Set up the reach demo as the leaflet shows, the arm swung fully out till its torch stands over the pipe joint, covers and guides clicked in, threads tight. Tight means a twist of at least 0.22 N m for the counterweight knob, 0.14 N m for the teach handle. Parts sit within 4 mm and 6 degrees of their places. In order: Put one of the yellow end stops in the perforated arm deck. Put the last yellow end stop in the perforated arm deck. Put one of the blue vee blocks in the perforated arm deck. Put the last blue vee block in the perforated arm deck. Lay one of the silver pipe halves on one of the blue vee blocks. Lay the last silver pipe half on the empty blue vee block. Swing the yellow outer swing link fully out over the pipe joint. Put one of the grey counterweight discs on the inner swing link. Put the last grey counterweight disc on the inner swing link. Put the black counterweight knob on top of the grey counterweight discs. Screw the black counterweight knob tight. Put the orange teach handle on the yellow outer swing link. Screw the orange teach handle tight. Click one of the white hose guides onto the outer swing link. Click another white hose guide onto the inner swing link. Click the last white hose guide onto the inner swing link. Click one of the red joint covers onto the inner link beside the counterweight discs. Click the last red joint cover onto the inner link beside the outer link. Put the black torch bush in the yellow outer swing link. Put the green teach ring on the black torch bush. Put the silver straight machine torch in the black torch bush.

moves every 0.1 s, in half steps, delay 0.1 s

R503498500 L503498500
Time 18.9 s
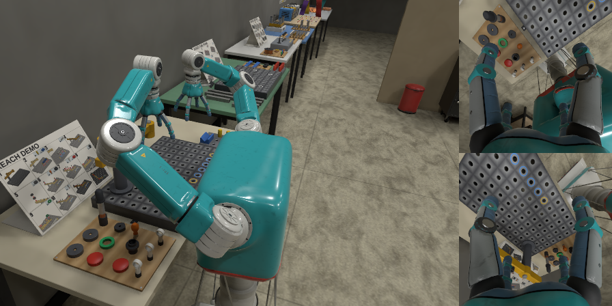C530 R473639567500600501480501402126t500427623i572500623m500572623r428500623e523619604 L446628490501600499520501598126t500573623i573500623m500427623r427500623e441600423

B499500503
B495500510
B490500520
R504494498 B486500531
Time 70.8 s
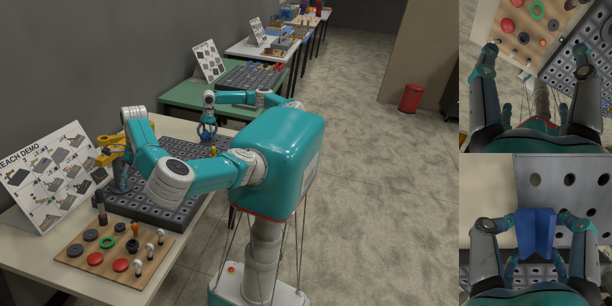C530 R486711665501600501545500411070t500458623i541500623m500541623r458500623e557654662 L438659471500600500413500549126t500573623i573500623m500427623r427500623e474615408

R503476500
hold
hold
hold
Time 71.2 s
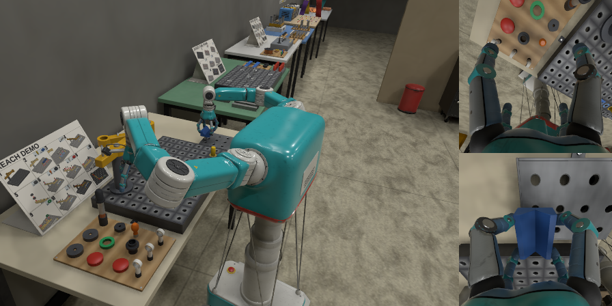C530 R486707665500600500545500411070t500458623i541500623m500541623r458500623e557652662 L438659471500600500413500549126t500573623i573500623m500427623r427500623e474615408

R489486488
R478478472
R469472454
R465470439
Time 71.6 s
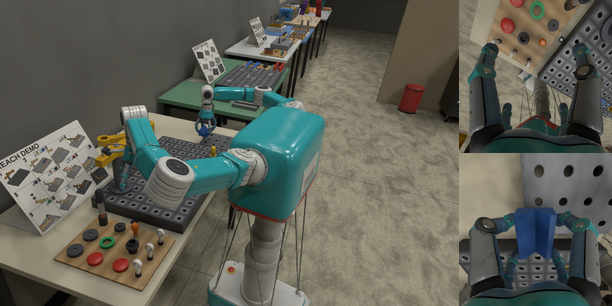C530 R483704661501600500545500411070t500458623i541500623m500541623r458500623e555651661 L438659471500600500413500549126t500573623i573500623m500427623r427500623e474615408

R465466421
R469466409
R479466402
R489466397
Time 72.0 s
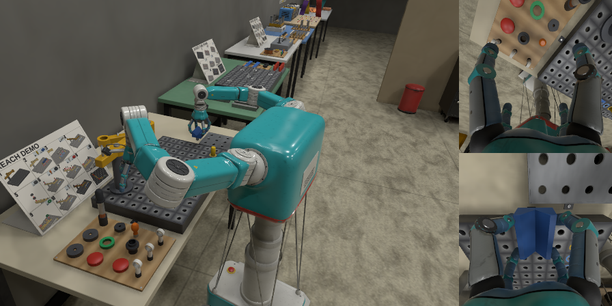C530 R475699644500600501545500411070t500458623i541500623m500541623r458500623e546650657 L438659471500600500413500549126t500573623i573500623m500427623r427500623e474615408

R502470396
R512474396
R523480398
R533486401
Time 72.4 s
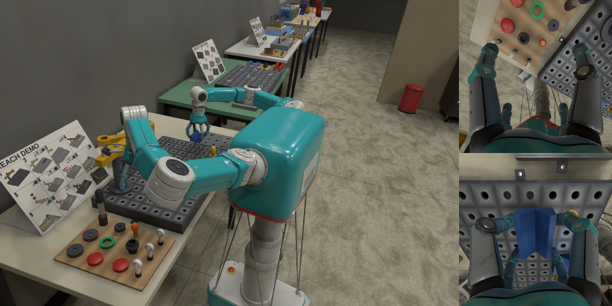C530 R476694622500600501545501411070t500458623i541500623m500541623r458500623e540649653 L438659471500600500413500549126t500573623i573500623m500427623r427500623e474615408

R545496409
R549506420
R548516439
R541524456
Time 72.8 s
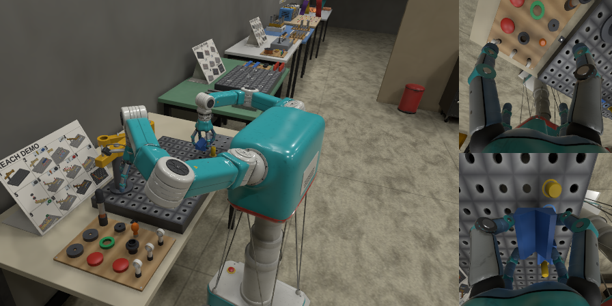C530 R485695603500600501545501411070t500458623i541500623m500541623r458500623e537650651 L438659471500600500413500549126t500573623i573500623m500427623r427500623e474615408

R528528474
R516524487498500499500
R508512496
hold
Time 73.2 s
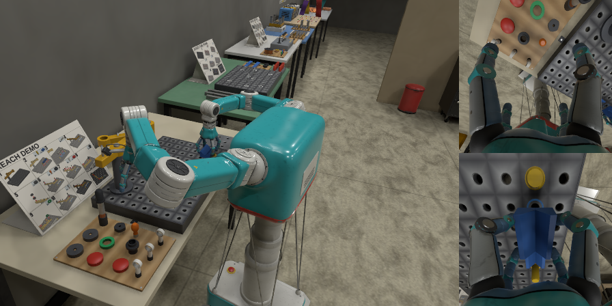C530 R490701598501600500545500411070t500458623i541500623m500541623r458500623e537655651 L438659471500600500413500549126t500573623i573500623m500427623r427500623e474615408

hold
hold
R502510501
R500526503
R500528503
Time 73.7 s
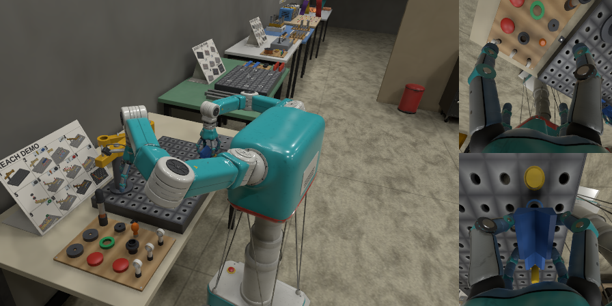C530 R490703599501600500545500411070t500458623i541500623m500541623r458500623e538656651 L438659471500600500413500549126t500573623i573500623m500427623r427500623e474615408

R502520501
R501510498
hold
hold
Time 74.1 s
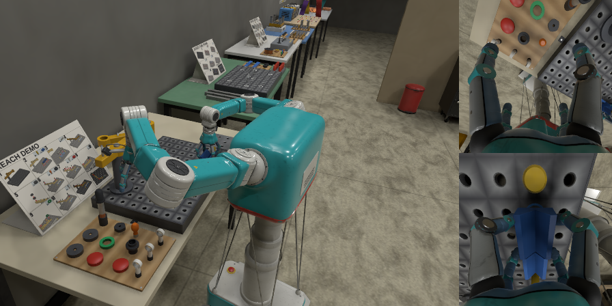C530 R490708599501600500545500411070t500458623i541500623m500541623r458500623e538659651 L438659471500600500413500549126t500573623i573500623m500427623r427500623e474615408

hold
R503504500
R503512500
R503516500
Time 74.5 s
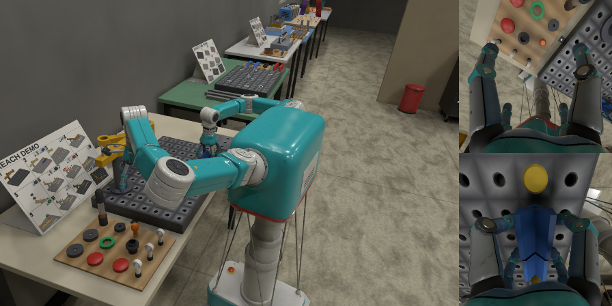C530 R490710599501600500545500411070t500458623i541500623m500541623r458500623e538659651 L438659471500600500413500549126t500573623i573500623m500427623r427500623e474615408

R500512500
hold
R503498500
Ri467501489m499467489r534501489
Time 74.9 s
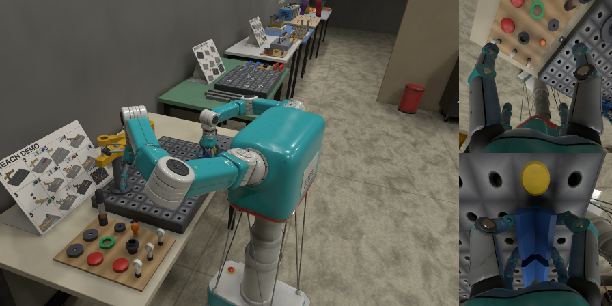C530 R490712599501600500545500411070t500458623i541500623m500541623r458500623e539661650 L439659470500600500413500549126t500573623i573500623m500427623r427500623e474615408

Ri467501489m499467489r534501489
Rt500517496i474501493m499474493r527501493
Rt500506499i491500499m500491499r509500499
R501496498t500499500i501500500m500501500r499500500
Rt500498500i502500500m500502500r498500500
Rt500497500i503500500m500503500r497500500
Rt500497500i503500500m500503500r497500500
Rt500496500i506500500m500505500r496500500
Rt500496500r496500500
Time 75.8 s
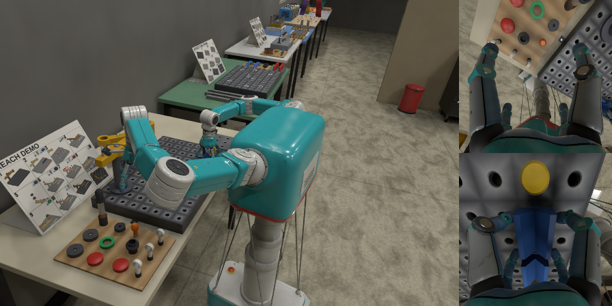C530 R490712599501600500545500411079t500453623i545500623m500546623r453500623e539661650 L438659471500600500413500549126t500573623i573500623m500427623r427500623e474615408

R502492501t500498500i503500500r498500500
R502476501
R500458503t500501500
R501440513
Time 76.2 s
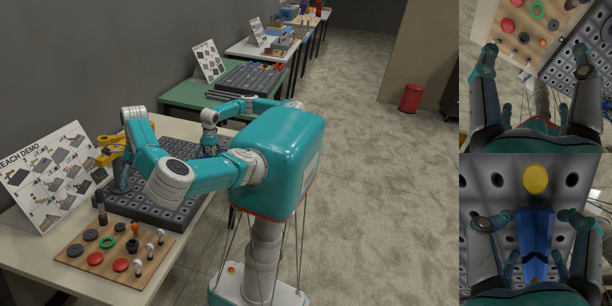C530 R490710599501600500545500411085t500450623i549500623m500549623r451500623e539660651 L438659471500600500413500549126t500573623i573500623m500427623r427500623e474615408

R503426527
R504414540
R504406547500500503500
R503402548
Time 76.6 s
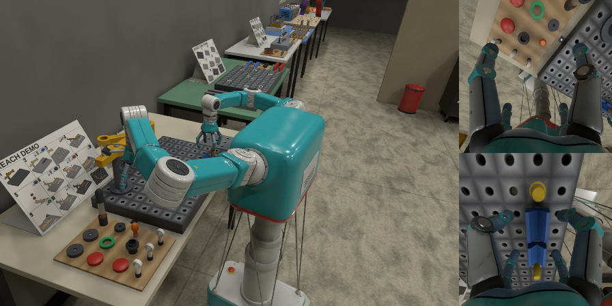C530 R490694605500600500545500411085t500451623i549500623m500549623r451500623e540652654 L438659471500600500413500549126t500573623i573500623m500427623r427500623e474615408

R502400546e525428517
R502402543e524418512 Le500502500
R502406538e523422506
R503418534e520432502 Le500498500
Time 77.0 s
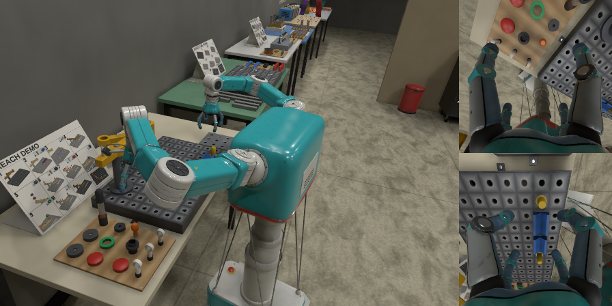C530 R491673615499600500545500411085t500451623i549500623m500549623r451500623e546637657 L438659471500600500413500549126t500573623i573500623m500427623r427500623e474616408

R502432528e517450500
R502448521e514460498
R501458516e512460496
R501476508
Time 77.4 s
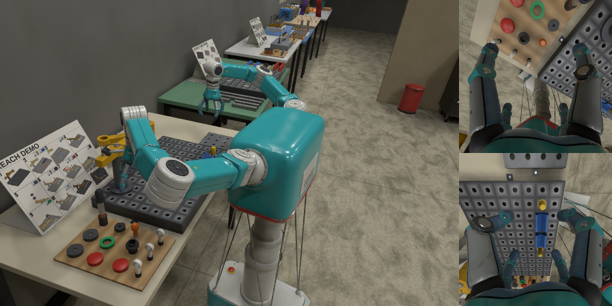C530 R491660621499600500545500411085t500451623i549500623m500549623r451500623e550625657 L438659471500600500413500549126t500573623i573500623m500427623r427500623e474616408

hold
R500496500
hold
B500500501
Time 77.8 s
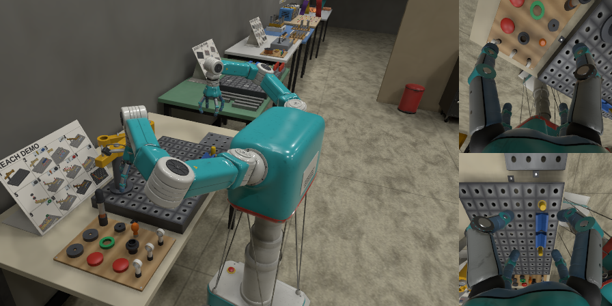C530 R491658621499600500545500410085t500451623i549500623m500549623r451500623e551622657 L438659471500600500413500549126t500573623i573500623m500427623r427500623e474615408

B503500510
B508500526
R498498499500498500500 L501498498 B513501544
L500498497500498500500 B517502557
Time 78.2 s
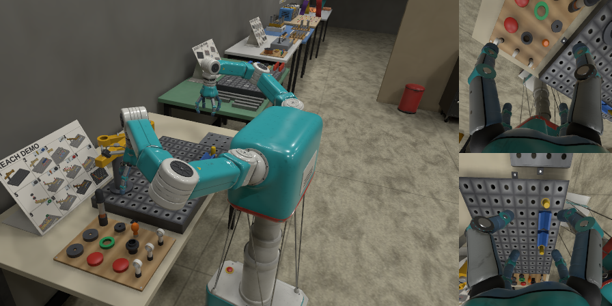C530 R485658619499600500549500413085t500451623i549500623m500549623r451500623e545622658 L440659466500600500410500544126t500573623i573500623m500427623r427500623e476615406

L500498497 B518504560
R498498499 B518505554
B516507541
B512509523
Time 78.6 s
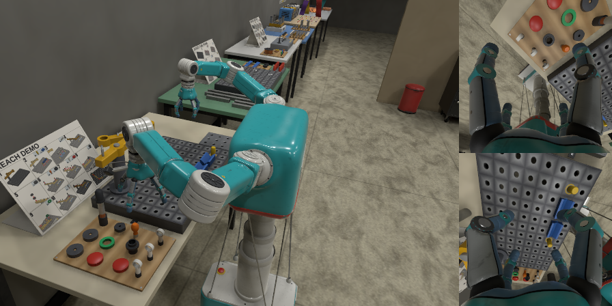C530 R461658607499600500566500425085t500451623i549500623m500549623r451500623e513622657 L447659448500600500403500525126t500573623i573500623m500427623r427500623e494616397

R503496502 L500496503 B506511507
B501511501
B499511508
B499511521
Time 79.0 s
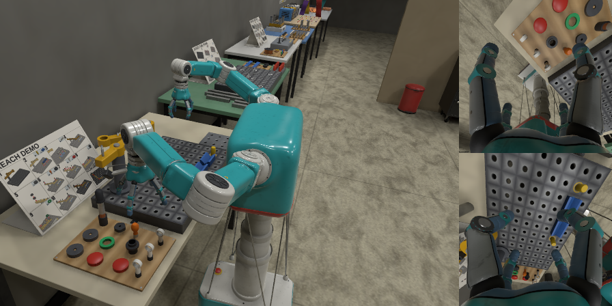C530 R456658606499600500568500426085t500451623i549500623m500549623r451500623e504622656 L447659446500600500403500522126t500573623i573500623m500427623r427500623e498615395

B499511535
R500498497 L501498498 B498512545
B497513552
B497515560
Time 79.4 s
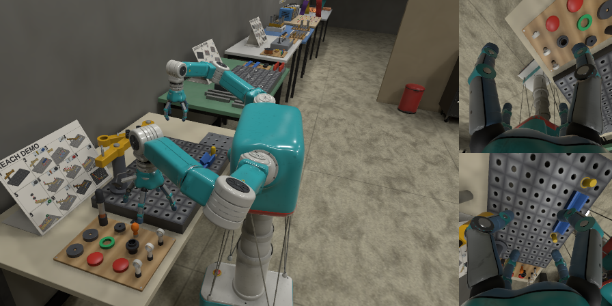C530 R451658597499600500574500433085t500451623i549500623m500549623r451500623e495622653 L456659438500600500401500513126t500573623i573500623m500427623r427500623e508615392

L501498498 B497516568
R500498497 L502498497 B497517575
B498519581
B498521586
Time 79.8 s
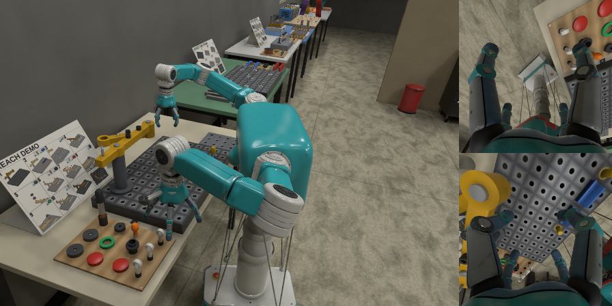C530 R442658580499600499585500447085t500451623i549500623m500549623r451500623e477622643 L476659424500600500400500495126t500573623i573500623m500427623r427500623e535616389

B499523587
B499525591
B500527588
B500530581
